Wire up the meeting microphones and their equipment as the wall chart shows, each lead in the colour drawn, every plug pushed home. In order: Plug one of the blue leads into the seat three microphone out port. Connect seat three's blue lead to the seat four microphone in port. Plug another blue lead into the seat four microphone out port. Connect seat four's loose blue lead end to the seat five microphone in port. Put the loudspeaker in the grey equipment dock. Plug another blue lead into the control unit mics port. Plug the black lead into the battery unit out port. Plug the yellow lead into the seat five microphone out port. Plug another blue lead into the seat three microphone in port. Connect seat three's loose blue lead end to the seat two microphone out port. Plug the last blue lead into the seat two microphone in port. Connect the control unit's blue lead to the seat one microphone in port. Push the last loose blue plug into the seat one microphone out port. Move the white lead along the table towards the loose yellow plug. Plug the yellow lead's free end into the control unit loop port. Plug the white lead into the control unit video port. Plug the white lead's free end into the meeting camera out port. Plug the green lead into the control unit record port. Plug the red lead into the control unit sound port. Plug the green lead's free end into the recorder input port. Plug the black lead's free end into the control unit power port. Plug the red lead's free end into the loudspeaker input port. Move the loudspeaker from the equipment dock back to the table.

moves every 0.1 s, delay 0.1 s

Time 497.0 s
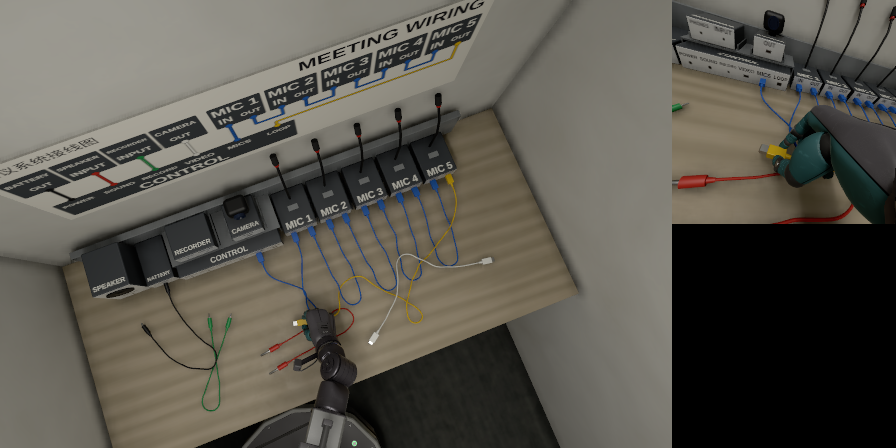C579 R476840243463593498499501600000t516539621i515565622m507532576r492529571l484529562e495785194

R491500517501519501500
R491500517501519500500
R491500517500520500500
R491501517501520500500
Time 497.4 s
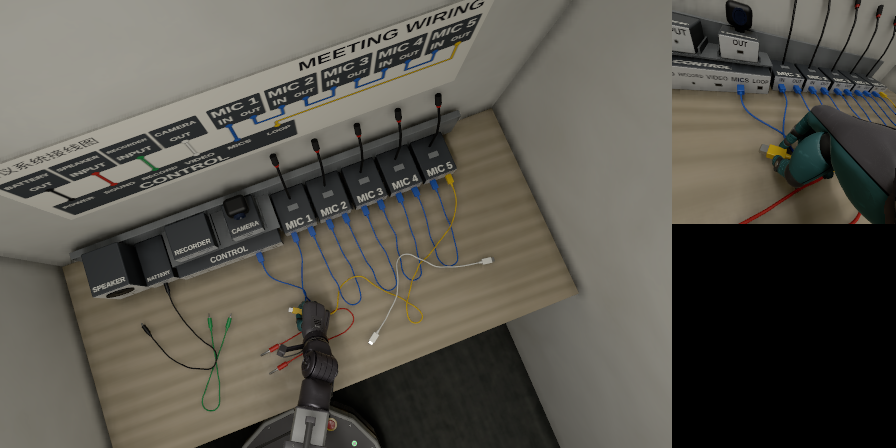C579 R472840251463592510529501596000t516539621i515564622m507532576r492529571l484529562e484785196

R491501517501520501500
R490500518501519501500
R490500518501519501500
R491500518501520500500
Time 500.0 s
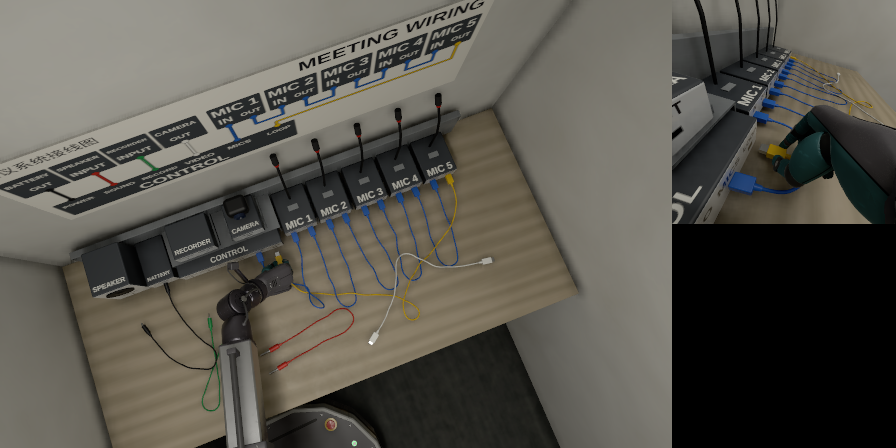C579 R457843284491591540597498525000t516539621i515565622m507532576r492529571l484529562e441791231

R498501504500499499500
R498501505500499499500
R498500505
R499500505
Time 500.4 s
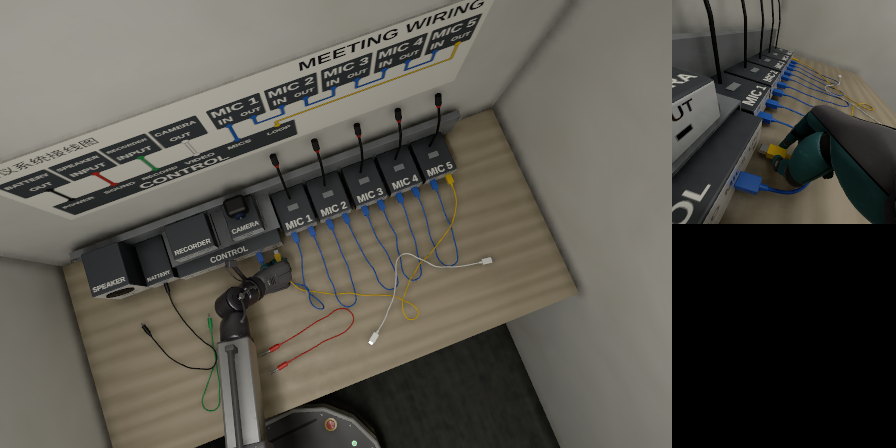C579 R456843286492591540596497526000t516539621i515565622m507532576r492529571l484529562e440791232

R499500504
R499500504
R499500503
R499500503
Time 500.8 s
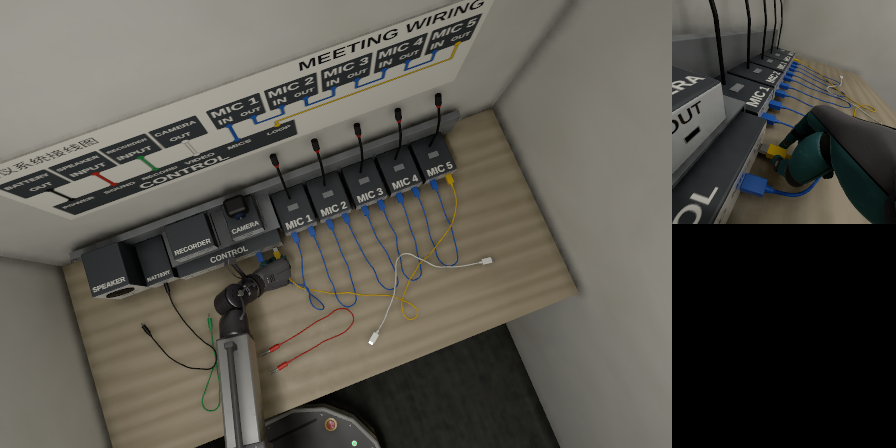C579 R455843287492591540596497527000t516539621i515565622m507532576r492529571l484529562e440791234

R499500503
R499500504500501500500
R499500504
R498500503500501500500
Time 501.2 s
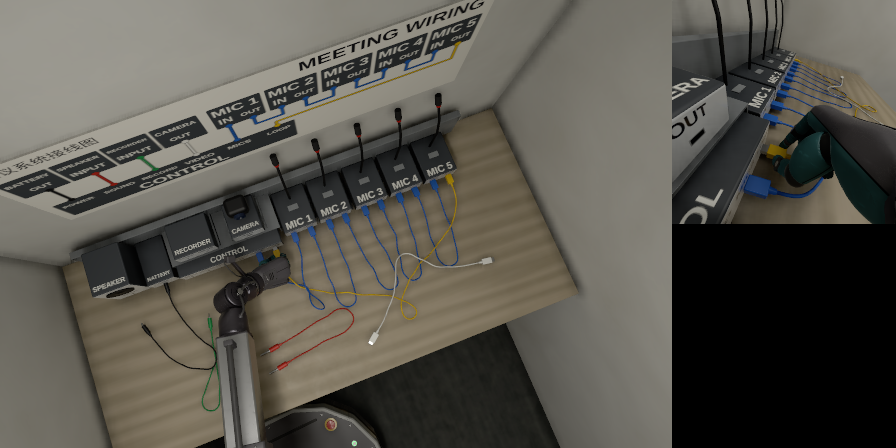C579 R455843288492591540597497526000t516539621i515565622m507532576r492529571l484529562e439791235

R498501503500501500500
R499501503
hold
hold
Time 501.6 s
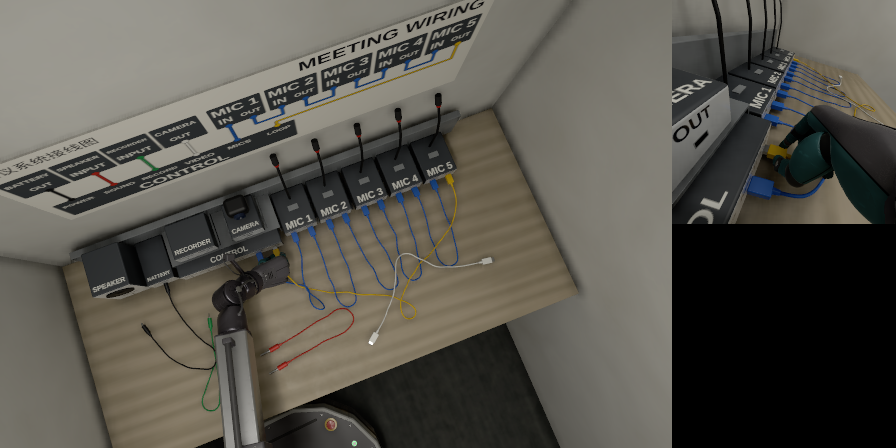C579 R455843289492591540597497525000t515539620i515565623m507532576r492529571l484529562e439792236

hold
R499500502
R499500504500501500500
R498500505
R498501505500501500500
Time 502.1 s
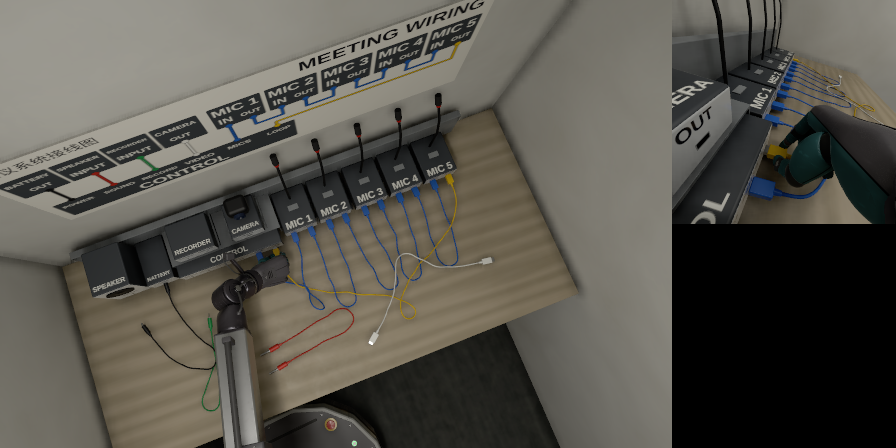C579 R455843290493591540597497524000t515539620i515565623m507532576r492529571l484529562e438792237

R498501505500501500500
R498501506500501500500
R497501506500501500500
R497501507
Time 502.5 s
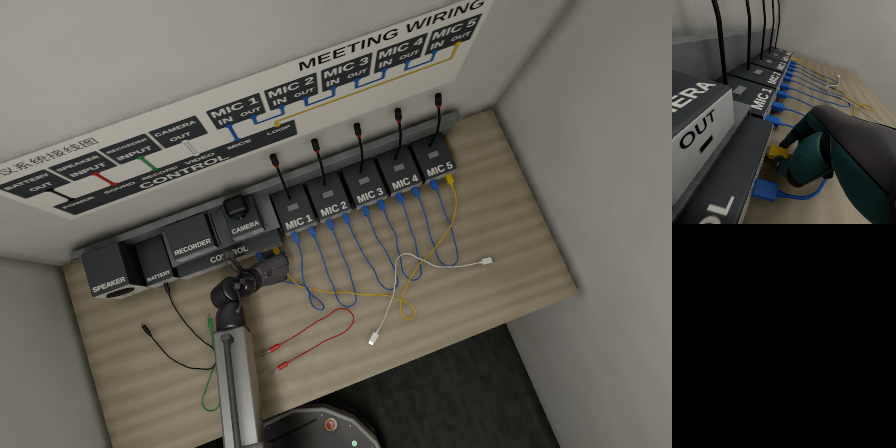C579 R454843290494592540598497522000t513540620i515565623m507532575r492529571l484529562e437792238

R497501507500501500500
R496501508
R496501507
R497501507501500500500
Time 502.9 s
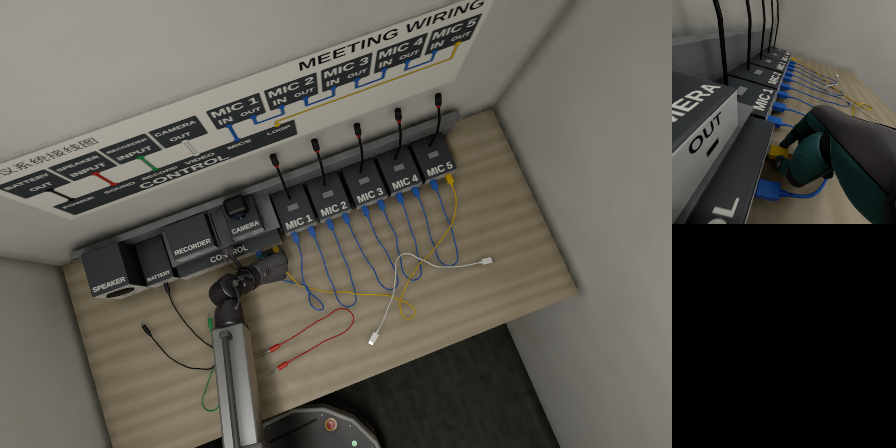C579 R454843291495592540598497520000t513540620i515566623m507532575r492529571l484529562e437792240

R497501506
R497501505500500500500
hold
hold
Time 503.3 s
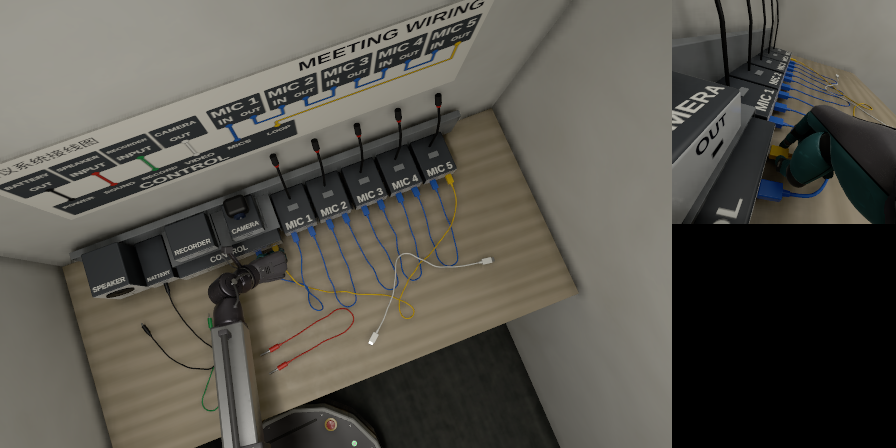C579 R454843292495592540598497520000t512540620i515566623m507532575r492529571l484529562e436792241

hold
R498501504
R498502504
hold
R498502505
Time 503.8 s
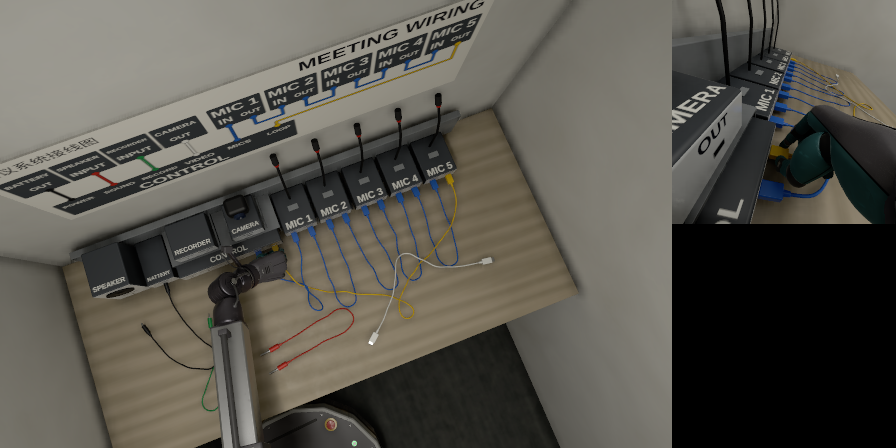C579 R453843292495592540598497520000t512540620i515566623m507532575r492529571l484529562e436792241

R497501506
R497501507
hold
hold
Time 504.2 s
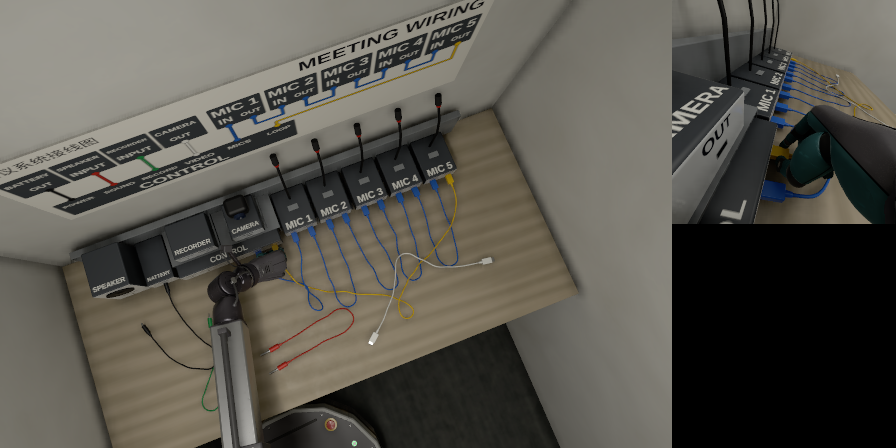C579 R453843293495592540598497520000t511541620i515566623m507532575r492529571l484529562e436792242

hold
R498502504t504513495i502484497r500500499l500500501
R498502503t501500500i500501500r500500499l500500499
R498501502t500499500r500500499l501500500
R499501501t500499500r500500499l501500500
Rt500499500i500499500r499500500l500500501
R500500500t500499500i500500499r499500500
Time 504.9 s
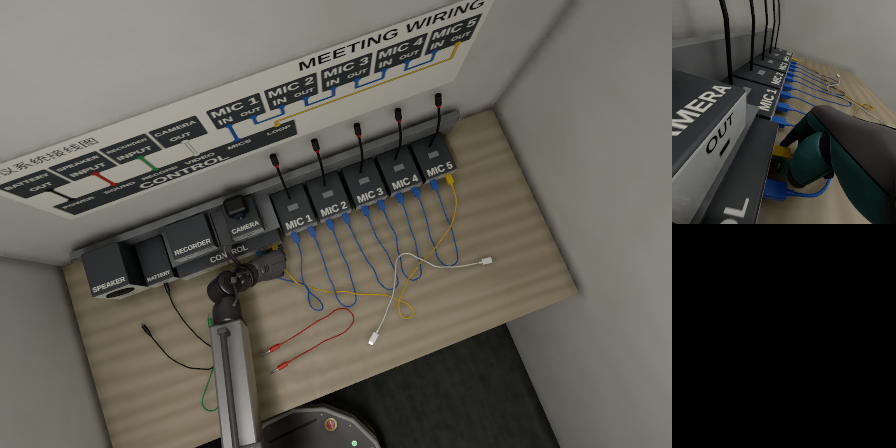C579 R453843293495591540598497520000t511539620i515568623m507532575r492529570l484529561e435792241

R500494497t500494500i500504500r500500501
R500488494t502489501i500506500m500502505r500501503l500501503
R501483492t503489501i500507499m500502507l500502505
R501483493t503492502i500503500r500501503l500502505
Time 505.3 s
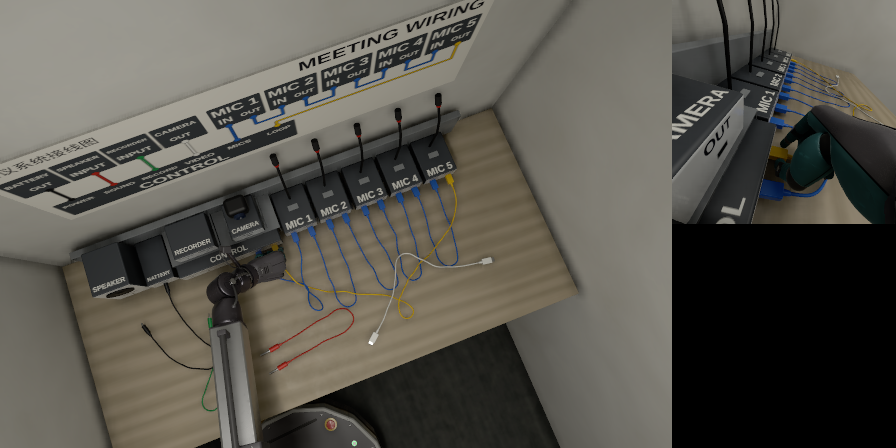C579 R453841292495591540598497520003t511534620i515571623m507532576r492529572l483529562e436790240

R501489496i500500499m500501505r500501503
R500496499t501498501i500498500m500501503r500501503l500501503
Rt501499500i500497500m500501503
Ri500497500m500501502l500501502
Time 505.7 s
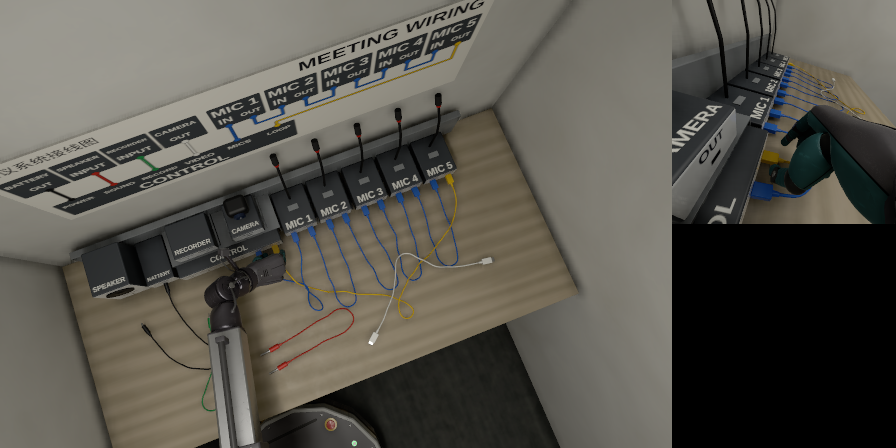C579 R453836290495591540598497520013t514526622i515574623m507534584r492530577l482531568e436786238

R501499498i500497500m500501502r500501501l500501502
R505495488m500501502l500501502
R508492478l500501502
R510491474
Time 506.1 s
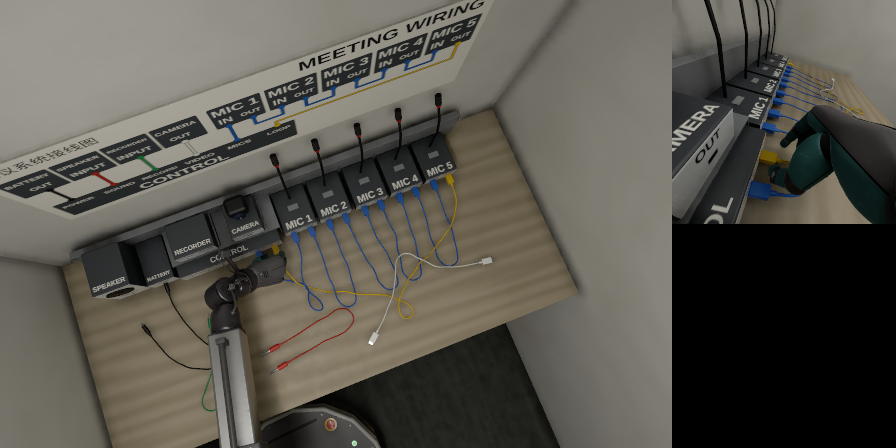C579 R454835287495591540598497520013t515525622i515570623m507536586r492532578l482532570e438784233

R509491477
R506495486
R502499495
hold
